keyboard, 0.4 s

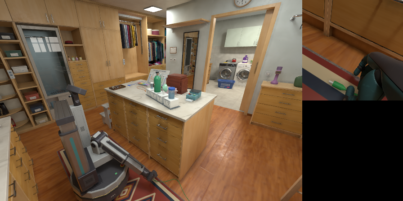R -38 1415 1021, -25 94 21, 63 -1 78, 11, tips 17 27 104, 17 70 105, 6 36 87, -9 31 79, -18 32 70. Base. Camera 1475, -1 39 92, 100 3 0

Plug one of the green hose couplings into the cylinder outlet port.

> a16 f40 w14
